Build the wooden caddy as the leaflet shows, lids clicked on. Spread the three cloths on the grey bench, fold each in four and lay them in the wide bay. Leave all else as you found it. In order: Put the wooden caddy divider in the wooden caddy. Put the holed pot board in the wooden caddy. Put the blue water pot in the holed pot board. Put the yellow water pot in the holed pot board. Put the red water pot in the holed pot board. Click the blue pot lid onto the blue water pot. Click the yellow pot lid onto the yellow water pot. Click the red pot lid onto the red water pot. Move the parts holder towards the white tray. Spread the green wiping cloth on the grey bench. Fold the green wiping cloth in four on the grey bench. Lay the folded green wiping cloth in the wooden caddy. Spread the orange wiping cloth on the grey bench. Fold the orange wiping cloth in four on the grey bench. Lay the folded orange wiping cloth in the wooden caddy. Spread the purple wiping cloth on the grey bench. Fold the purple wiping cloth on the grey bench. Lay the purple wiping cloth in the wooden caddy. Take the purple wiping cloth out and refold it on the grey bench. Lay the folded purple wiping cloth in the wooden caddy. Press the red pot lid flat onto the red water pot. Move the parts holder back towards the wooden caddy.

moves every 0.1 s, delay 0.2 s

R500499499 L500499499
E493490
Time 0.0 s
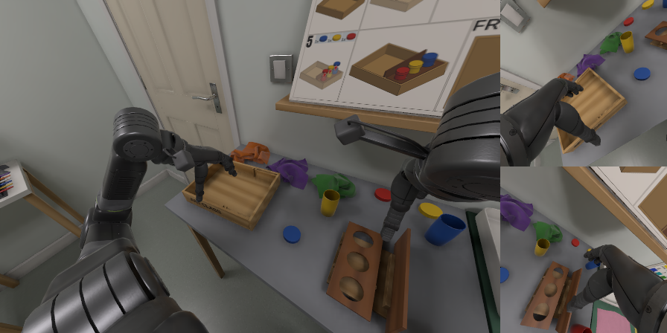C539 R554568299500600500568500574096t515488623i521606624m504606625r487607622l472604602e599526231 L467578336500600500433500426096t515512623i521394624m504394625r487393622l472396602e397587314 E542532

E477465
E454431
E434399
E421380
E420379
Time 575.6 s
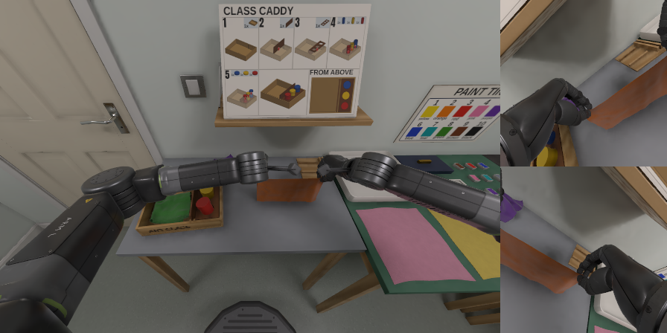C544 R561614356495598517498482598000t516542622i523555624m506554623r490543556l478541551e624567271 L508614357507598517491517402000t515461625i525450625m507448625r490457556l478458551e424577311 E500542

R489494506503495500500 L489494496503495500500
R491495505503496500500 L491495497502495500500
R492495504503496501500 L492496498502496500500
R495496502 L495497498
R497498500
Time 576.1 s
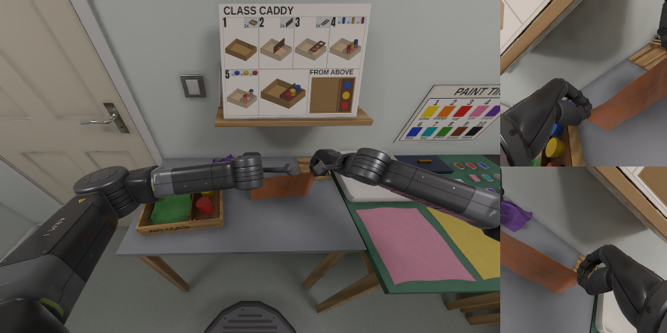C544 R556611360493597522489477597000t516542622i523555624m506554623r490543556l478541551e623568274 L503611356505597523501523403000t515461625i525450625m507448625r490457556l478458551e421576311 E500542

hold
hold
hold
hold
hold
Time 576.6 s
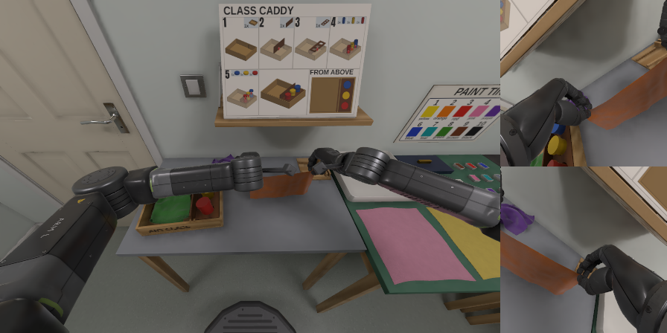C544 R555611361491597524487475596000t516542622i523555624m506554623r490543556l478541551e623568274 L502611356504597524502524403000t515461625i525450625m507448625r490457556l478458551e421577311 E500542

hold
hold
hold
hold
hold
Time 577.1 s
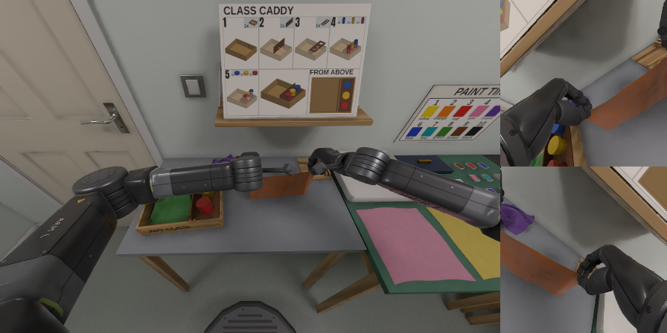C544 R555611361491597524487475596000t516542622i523555624m506554623r490543556l478541551e623568274 L502611356504597524502524403000t515461625i525450625m507448625r490457556l478458551e421576311 E500542

R499501496500500499500 L499502496
R500505492 L499505493
R500508489 L499508490
R500508489 L500508489
R500509488 L500510487500499499500
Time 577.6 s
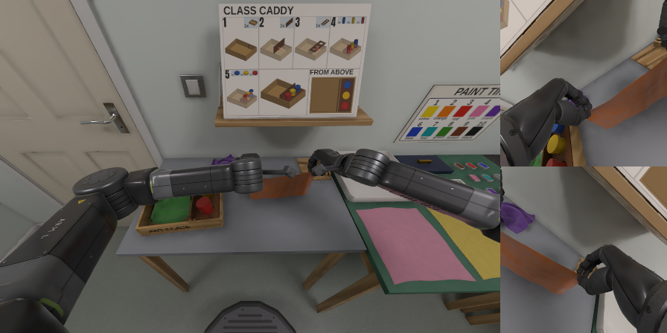C544 R555612359492597524487476596000t516542622i523555624m506554623r490543556l478541551e623568273 L502612355504597524502524403000t515461625i525450625m507448625r490457556l478458551e421577310 E500542

R500510487 L501510487
R501510485499500500500 L500510485e501506498
R501508483 L501508483e502504499
R501507481498500499500 L501508481499500500500e502505499
R500508480 L501508480498500500500
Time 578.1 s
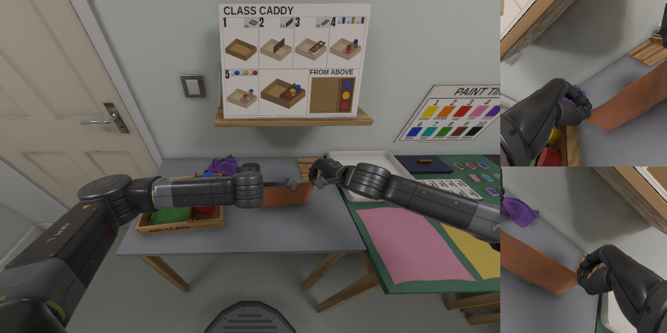C544 R556617353492597523487476596000t516542622i523555624m506554623r490543556l478541551e625570269 L502617349505597524503524403000t515461625i525450625m507448625r490457556l478458551e421581309 E500542

R501508480 L501509480
R501509480498500500500 L501509480498500500500
R501510480 L501511480
R500512481498500500500 L501512481498500500500
R500513482498500500500 L500514482498500500500
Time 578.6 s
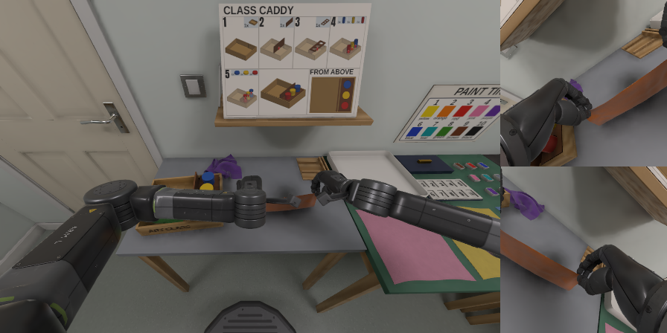C544 R556622343493598521487479597000t516542622i523555624m506554623r490543556l478541551e627570264 L503622339505597522503522402000t515461625i525450625m507448625r490457556l478458551e422585308 E500542

R501514484497500499500 L500514484497500500500e502507497
R501515484497500499500 L500515484497500500500
R501515484497500499500 L501515484497500500500
R501515484 L501515484
R501514485498500500500 L501514485498500500500
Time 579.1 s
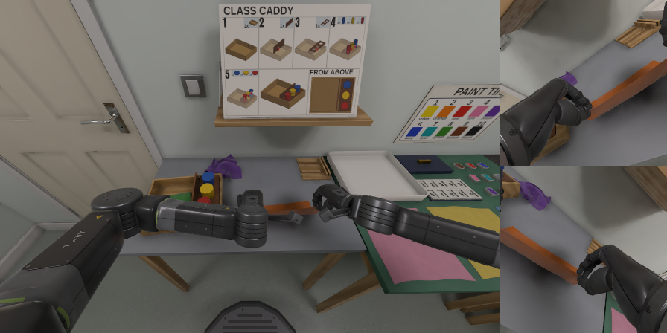C544 R557630335493598517487483598000t516542622i523555624m506554623r490543556l478541551e629571260 L504630330505598518503518402000t515461625i525450625m507448625r490457556l478458551e423590306 E500542

R500514486497500500500 L500514486497500500500
R500514487497500500500 L500514487
R500514488 L500514489498500499500
R500512489498500499500 L500513489498500499500e501506497
R500511490498500499500 L500512490497500500500e501504498
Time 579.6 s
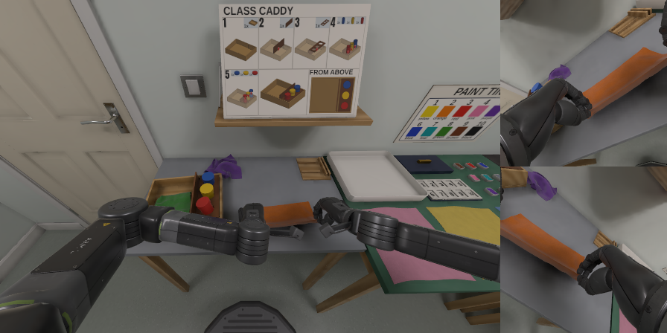C544 R558638327493599512487487598000t516542622i523555624m506554623r490543556l478541551e629572257 L504638323505599514503513401000t515461625i525450625m507448625r490457556l478458551e424595304 E500542

R500511491498500500500 L500511491
R500510492498500500500 L500510492498500500500
R500508493 L500508493
R499504496499500499500 L499504496
hold
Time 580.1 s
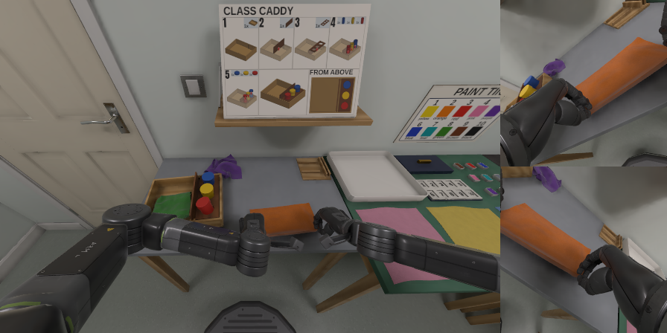C544 R558644322494599509487491599000t516542622i523555624m506554623r490543556l478541551e629573255 L505644318505599510503510401000t515461625i525450625m507448625r490457556l478458551e425598302 E500542

L499500500
hold
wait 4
R500499501 L499499500
hold
hold
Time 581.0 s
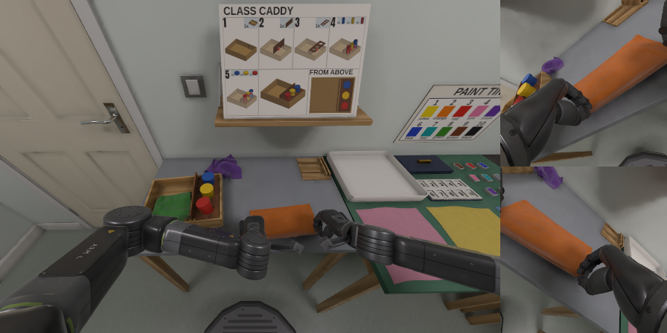C544 R558645321495600508487492599000t516542622i523555624m506554623r490543556l478541551e629574256 L505646317505599509503509400000t515461625i525450625m507448625r490457556l478458551e425599301 E500542

hold
R499501499499500500500 L499501499499500500500
R498502498498500501500e500497502 L499502498497500500500
R498503497498499501500 L499502498497500500500
R499502497498499500500 L499502498497500500500
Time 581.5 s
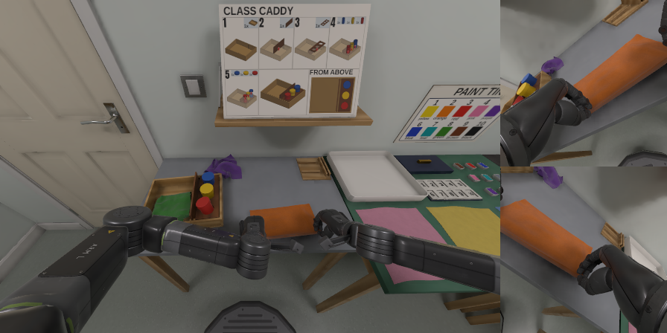C544 R558646321494600507487492599000t516542622i523555624m506554623r490543556l478541551e629574256 L505646317505600508503508400000t515461625i525450625m507448625r490457556l478458551e425599301 E500542

hold
hold
hold
R499499499t500505498i500497499 L499499499t501486495i498506498m499505497
R499499498t500497501i500503501m500504501r500499502l500499501 L499499497t501495497i499498500m500498499r500502502l501501502
R500498496t499486502i501512501m500513502r500498506l501499504 L499498496t500510499i501486500m500486500r500502504l501502505
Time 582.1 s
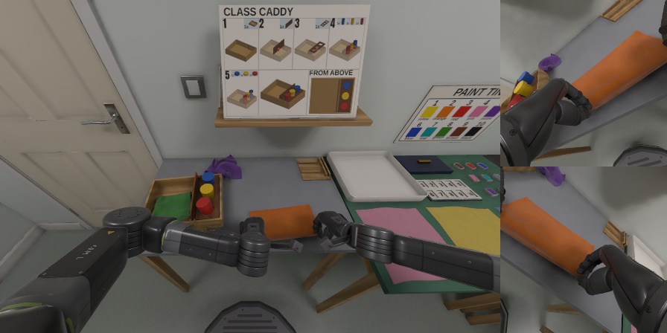C544 R558647320494600505486495599000t516542622i523555624m506554623r490543556l478541551e629574256 L505647316505600505503505400000t515461625i525450625m507448625r490457556l478458551e425600301 E500542

R500498495500501500500t499480502i501516501m500517502r500498509l500499505 L499498495500501499500t500518500i501480500m500481501r500502509l501503506
R500498495m500513501l500499504 L499498495t500518501i500484500m500484501l500501506
R500498495i500506500r500500504 L498498494501500500500i499490499
R500498496r500500502l500500502 L499498496i499496500r500500502l500500502
R500498497 L499499497
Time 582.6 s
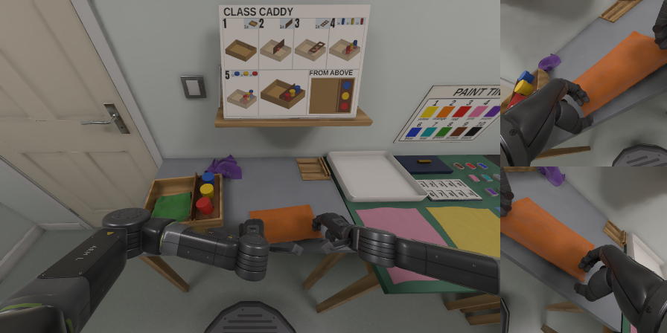C544 R558647318494600505487495599033t515523624i524571625m506571625r490540565l478540556e629573255 L505647314506600505502505400032t515477625i525430626m506429626r490460565l479461558e424600300 E500542

Rl501500502
L499499499
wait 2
R500497500 L499497500
R501494500 L498495500
R501492500 L497493500
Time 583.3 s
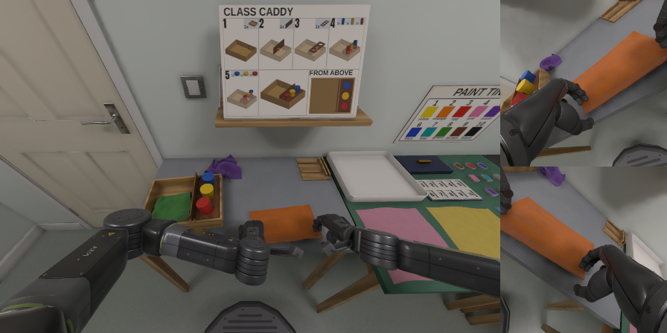C544 R559646317494600505487495599036t515521624i524572625m506572625r490540566l479540559e630573254 L504646313505600506503506400036t515479625i524427626m506428626r490460566l479461559e425601300 E500542

R501492500 L497493499
R501492500 L497492499
R501492500 L497492500
R501491500 L497491500e499494504
R501491499 L497491500e499494505
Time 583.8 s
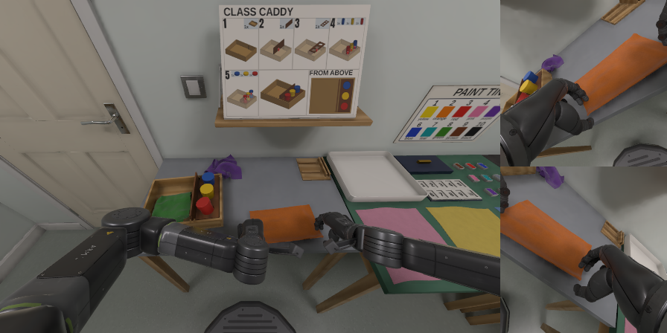C544 R559643317494600505487495599036t515521624i524572625m506572625r490540566l479540559e631571253 L504643313505600506503506400036t515479625i524427626m506428626r490460566l479461559e424600301 E500542

R501491499500499500500 L498491500500501500500
R500491500500497499500 L498491502500503500500
R498493501500493499500 L500493505499507500500
R495495501500489499500 L501495508499511500500
R494496501500487498500 L502496510499513500500
